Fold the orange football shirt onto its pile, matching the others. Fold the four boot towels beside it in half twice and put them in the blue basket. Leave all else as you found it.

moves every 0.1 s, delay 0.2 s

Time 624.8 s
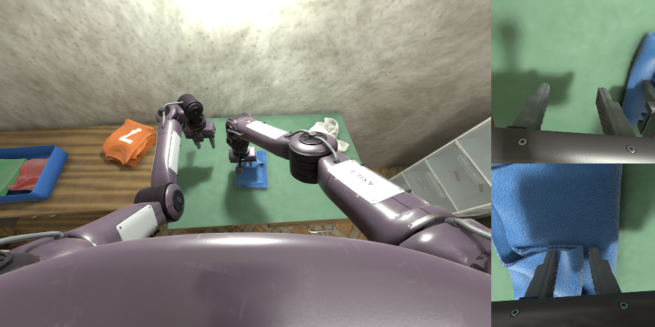C560 R500684354514598510401514500034e534579299 L457659363507600496600493499052e448603281 E500560

R502499498
hold
R502499498500500500493
hold
R503498498500500500490
R504498498
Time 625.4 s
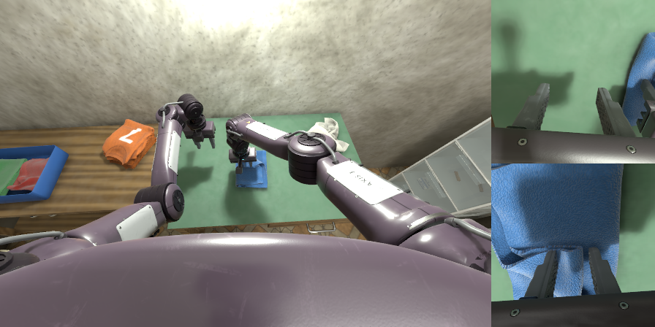C560 R500684355514598510401514500034e534579299 L457659363507600496600493499052e448603281 E500560

R504499498501500500490
R503499497501500500490
R503498498500500500490
R503498498500500501494
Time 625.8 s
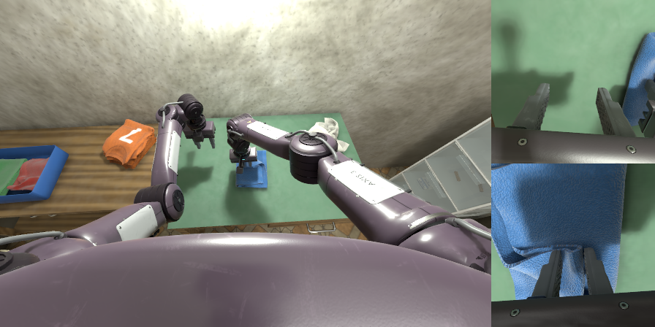C560 R501684354514598511401514500016e536579300 L457659363507600496600493499052e448603281 E500560

R503499498500500501493
R503499498500500500500
R503499498
R504499498
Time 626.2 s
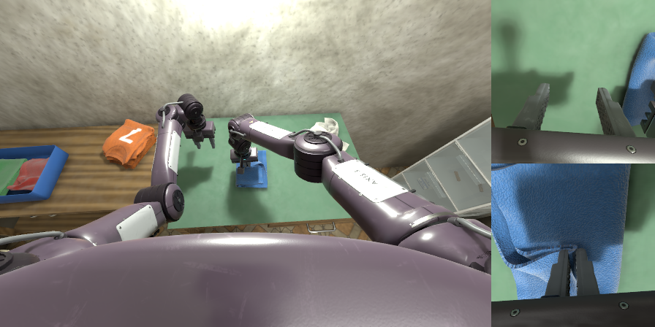C560 R502684355513599511401513500007e537579300 L457659363507600496600493499052e448603281 E500560

hold
hold
hold
hold
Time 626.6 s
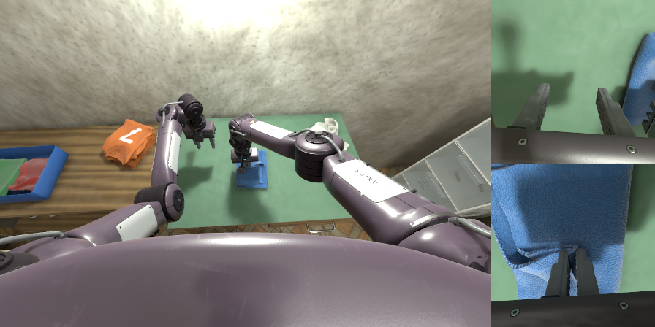C560 R502684354514598511401514500007e538579300 L457659363507600496600493499052e448603281 E500560

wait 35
R503493500500497501500
R503487501499493501500
R503485502499491501500
R503485502499491501500
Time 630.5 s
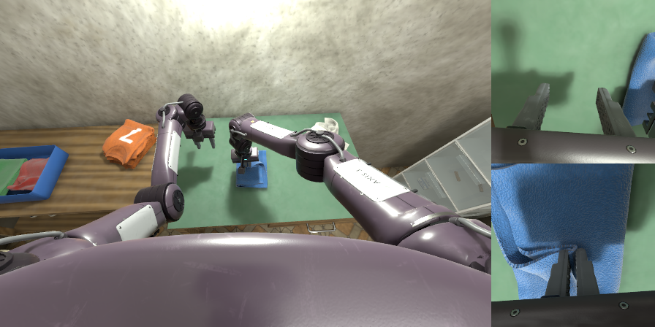C560 R503681355512599511401513495006e542577302 L457659363507600496600493499052e448603281 E500560

R504486503499490501500
R503488503499489501500
R504490504500488500500
R504491504500487500500
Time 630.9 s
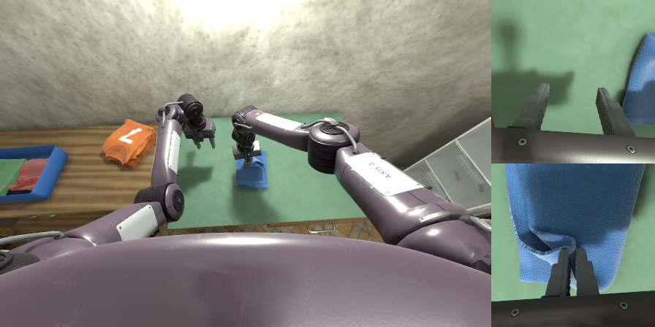C560 R504676357509599511403511479006e547574304 L457659363507600496600493499052e448603281 E500560

R505492504500487500500e504491504
R505492504500487500500
R506493504500486500500
R506494505500485500500
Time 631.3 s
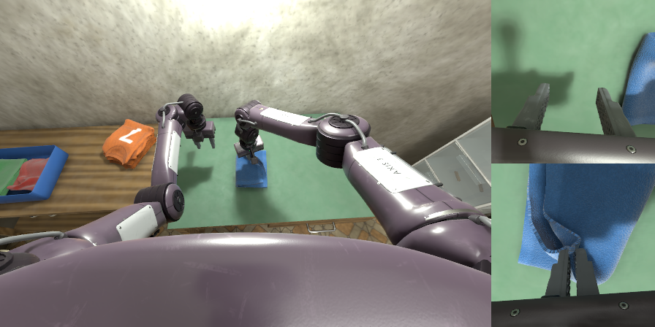C560 R505673359508599513408512463006e550570306 L457659363507600496600493499052e448603281 E500560

R506495505500485500500
R506496505500485499500
R507498505500484499500
R507499505500484500500
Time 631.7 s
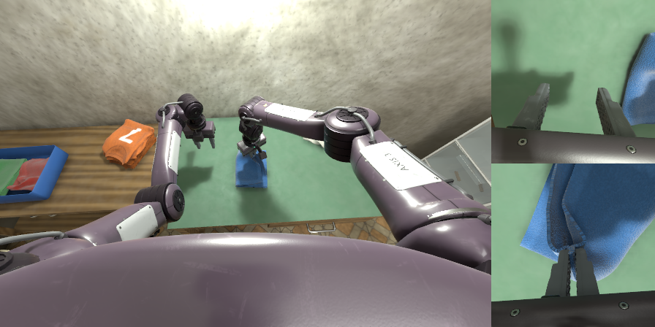C560 R508671362505599514421512441006e553568307 L457659363507600496600493499052e448603281 E500560

R507499505500485500500
R507500506500485500500
R508502506499484499500
R508502506500484499500
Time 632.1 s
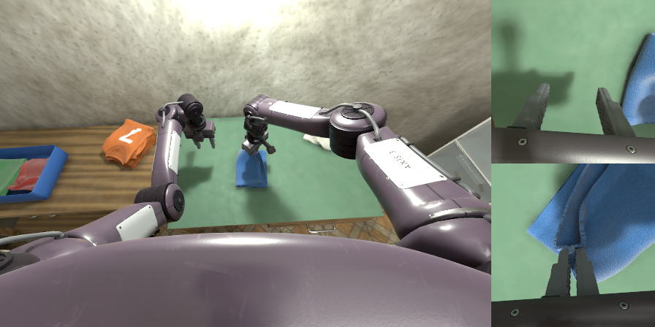C560 R510671365502599514435512425006e555566308 L457659363507600496600493499052e448603281 E500560

R508502505500485500500
R509503505500486500500
R508504505500486499500
R507504504500486499500
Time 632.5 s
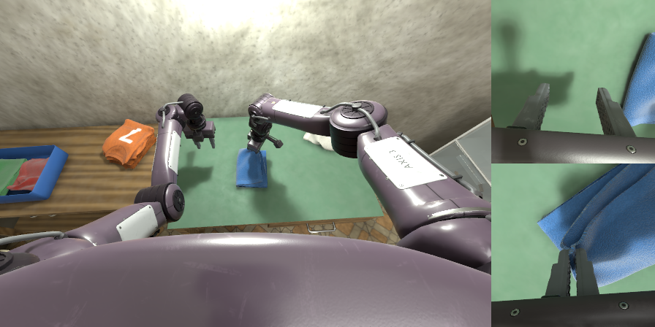C560 R514673369499599514457512411006e555566308 L457659363507600496600493499052e448603281 E500560

R507504504500486498500
R507505504501487498500
R506507503501488499500
R507509502500489498500
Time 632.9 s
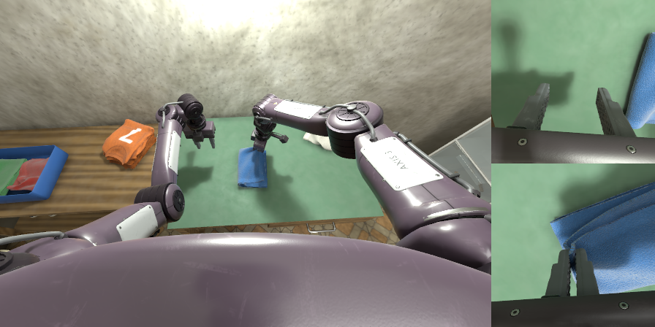C560 R517675371499599514475513404006e552567307 L457659363507600496600493499052e448603281 E500560

R506510502500490498500
R505510502501491499500
R505509501501492499500
R505507501500493499500
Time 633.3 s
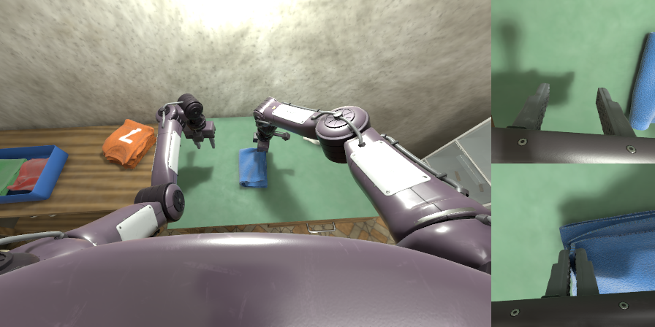C560 R519679373499599514491513401006e548571306 L457659362507600496600493499052e448603281 E500560

R503503499500495499500
hold
hold
hold
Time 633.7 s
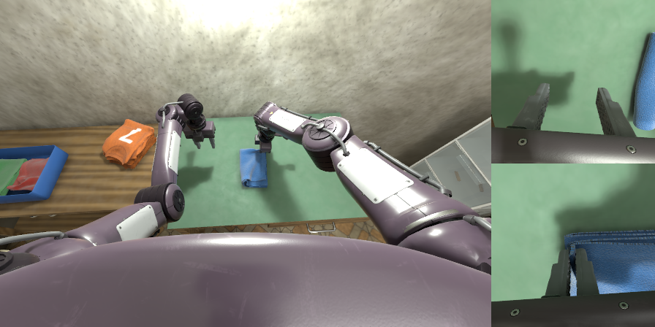C560 R520683374499599514501514401006e544573304 L457659363507600496600493499052e449603281 E500560

hold
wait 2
R499498495
R497498494
R497499493
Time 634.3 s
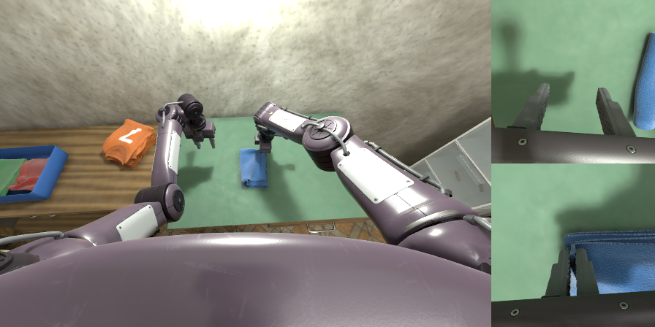C560 R520683374499599514500514401006e544573304 L457659363507600496600493499052e448603281 E500560

R497499494
R497498494
R496498494500500500507
R498498497
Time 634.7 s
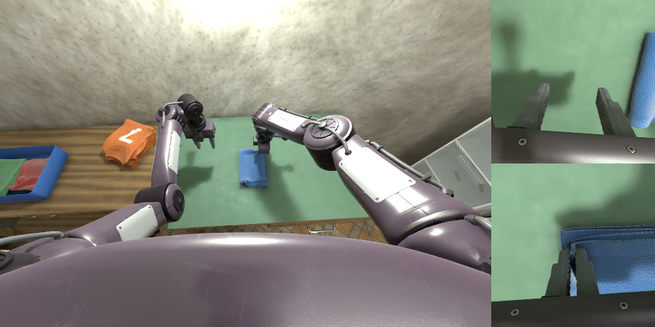C560 R518683373499599514500514401006e544573304 L457659363507600496600493499052e448603281 E500560

R500499500500500500515e487504496
R501499502e484506493
R501497503500500500522e482509491
R501498501e483512490
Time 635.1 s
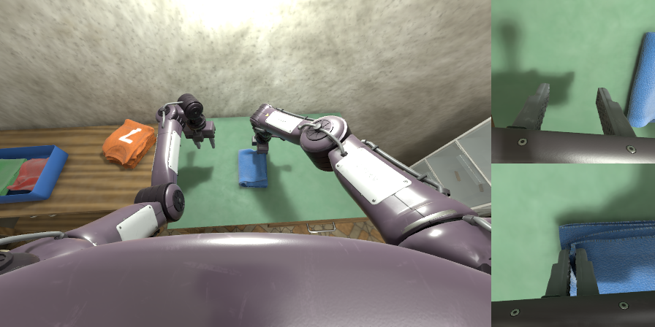C560 R517683374499599514500514401016e541574303 L457659363507600496600493499052e448603281 E500560

R501498501500500501508e485512490
R501497501e490509492
R501495501501500500500e495505496
R501490500e501496503
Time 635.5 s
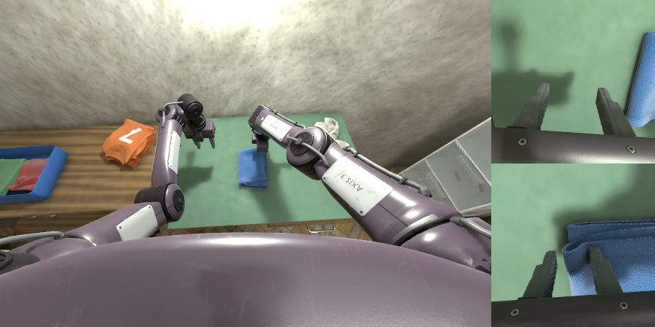C560 R517683376498599513500513401036e535578300 L457659363507600496600493499052e448603281 E500560

R502484498e505489507
R503481497e509486509
R503482496e515485511
R502481496e518485512
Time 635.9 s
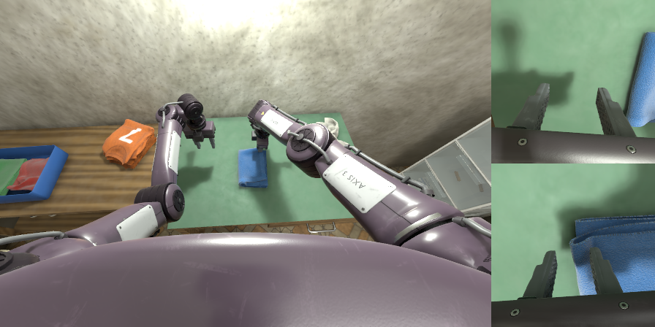C560 R517677378499599514500514401036e537574302 L457659363507600496600493499052e448603281 E500560

R502481496500500500516e518485510
R504485492500504500500
R506489489500508501500
R506489488500510501500
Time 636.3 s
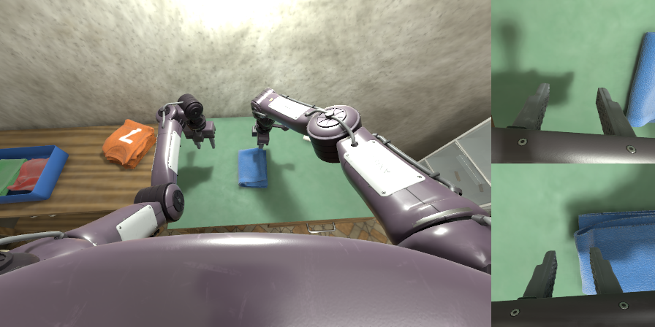C560 R517671377499599514498514401036e548566307 L457659362507600496600493499052e448603281 E500560

R506488488500511501500
R506488486500512501500
R506488486501513502500
R506488486501514502500
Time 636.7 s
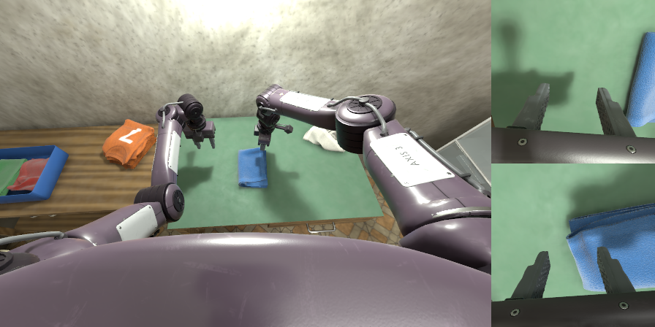C560 R520666372500599515478515404052e559563309 L457659362507600496600493499052e448603281 E500560

R506489485501515502500
R505490484501516502500
R505491484501517502500
R504494484501517502500
